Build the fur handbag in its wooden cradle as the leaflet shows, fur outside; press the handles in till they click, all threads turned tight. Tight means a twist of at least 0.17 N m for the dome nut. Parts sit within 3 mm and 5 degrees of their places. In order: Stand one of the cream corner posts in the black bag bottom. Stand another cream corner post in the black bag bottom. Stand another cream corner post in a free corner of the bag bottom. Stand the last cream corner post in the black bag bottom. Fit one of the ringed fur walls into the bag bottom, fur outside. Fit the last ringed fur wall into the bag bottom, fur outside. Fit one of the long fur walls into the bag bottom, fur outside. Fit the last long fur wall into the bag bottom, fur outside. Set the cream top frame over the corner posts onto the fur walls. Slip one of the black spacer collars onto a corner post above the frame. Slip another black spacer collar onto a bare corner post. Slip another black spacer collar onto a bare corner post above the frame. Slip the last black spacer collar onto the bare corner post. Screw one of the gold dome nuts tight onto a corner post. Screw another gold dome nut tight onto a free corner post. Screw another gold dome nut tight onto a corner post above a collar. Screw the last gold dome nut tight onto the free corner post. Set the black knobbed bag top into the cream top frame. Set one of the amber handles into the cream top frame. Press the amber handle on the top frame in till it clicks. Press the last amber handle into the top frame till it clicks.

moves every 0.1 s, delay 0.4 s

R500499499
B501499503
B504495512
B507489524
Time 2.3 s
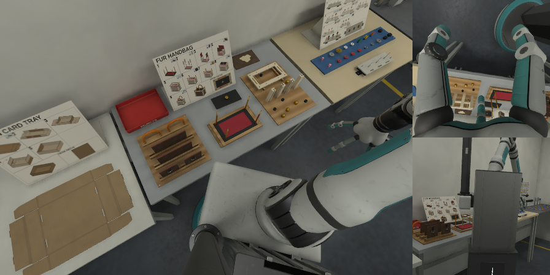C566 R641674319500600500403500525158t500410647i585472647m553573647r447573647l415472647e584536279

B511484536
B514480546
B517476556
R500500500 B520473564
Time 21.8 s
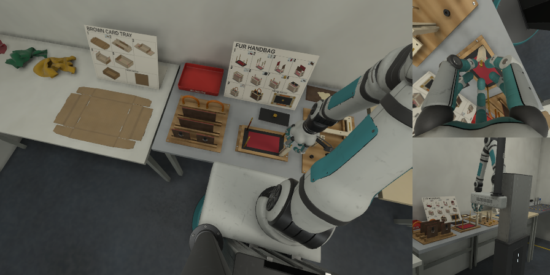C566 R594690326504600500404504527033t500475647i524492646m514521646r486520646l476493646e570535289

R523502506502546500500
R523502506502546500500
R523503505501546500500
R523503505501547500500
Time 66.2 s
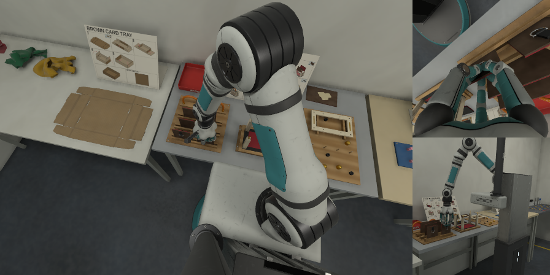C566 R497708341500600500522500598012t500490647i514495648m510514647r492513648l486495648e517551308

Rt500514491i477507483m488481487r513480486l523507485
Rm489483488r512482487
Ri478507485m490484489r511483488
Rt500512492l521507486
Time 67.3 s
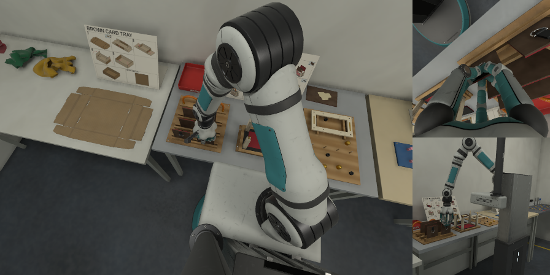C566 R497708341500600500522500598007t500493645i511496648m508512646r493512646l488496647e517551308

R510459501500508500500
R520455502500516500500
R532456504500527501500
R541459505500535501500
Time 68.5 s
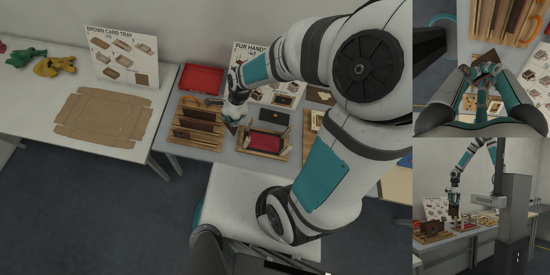C566 R526670345498600500589502546007t500494645i511496648m508512646r493512646l488496647e543529282

R515510502499513499500
R506511501
R502507499m492483489r509483489
R501502499501500500500
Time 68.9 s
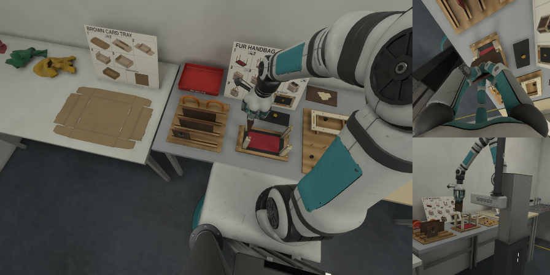C566 R546666348497600501599503488007t500493646i511496648m508512646r493512646l489496647e549528279

R501499498
hold
hold
hold
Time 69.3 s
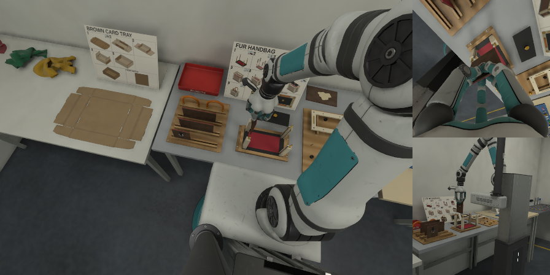C566 R550670349498600500597502477007t500493646i511496648m508512646r493512646l489496647e550529283

R501504500
R501509501499500500500
R501513500
R502515500499500501500
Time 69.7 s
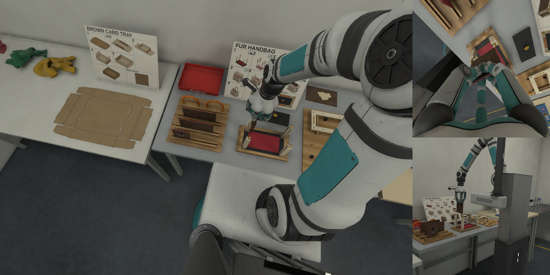C566 R550670349498600501597502477007t500493646i511496648m508512646r493511646l489495647e550529282

R502512499
R501507498
R500505498
R500505499t501514491i480508487m493483489r508483489l522506485
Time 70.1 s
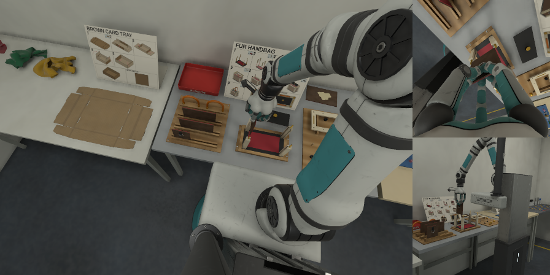C566 R550673349498600500597502477007t500493646i511496648m508512646r493511646l489495647e550531286

R501505499
R501504498
R501502498
hold
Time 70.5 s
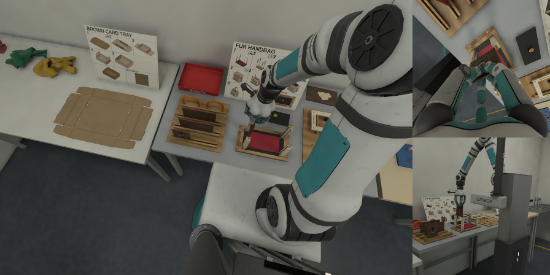C566 R550678349497600499597503477007t500493646i511496648m508512646r493511646l489495647e550532290

hold
R501502499
R501507499501500499500
R501514498
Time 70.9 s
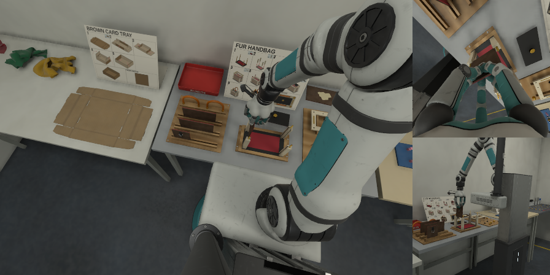C566 R550680349497600499597503477007t500493646i512496648m508512646r493511646l489495647e550533292

R501520498
R501524499
R502525499
R501525498
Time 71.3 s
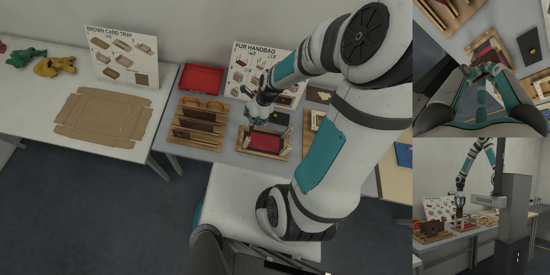C566 R550682350498600500597502477007t500493646i512496648m508512646r493511646l489495647e550534294

R501525498
R501524499
R501522499
R500517498t501514490m494482489
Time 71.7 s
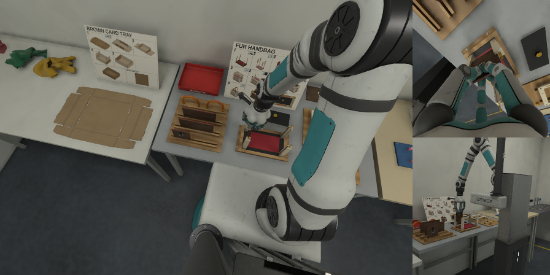C566 R550693349498600499597502477007t500493646i512496648m508512646r493511646l489495647e551539302

R500511498
R501505499
Rt501511493i485506490m494487492r506487492l517504489
R501499499t500504498i495502497m498495498r502495498l506502497
